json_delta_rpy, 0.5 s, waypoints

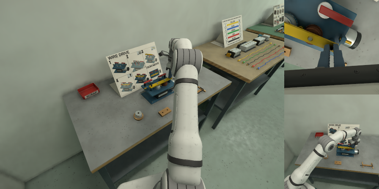R 712 -251 139, 0 0 -100, 76 -65 0, 8. Base. Camera 4 130 696, 71 -18 -69, -24 -97 0

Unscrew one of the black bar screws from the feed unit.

{"arm": {"position": {"x": 0.1, "y": -0.2, "z": -0.5}, "rotation": {"roll": 0.0, "pitch": 0.0, "yaw": 69.2}, "grip": 0.00}}
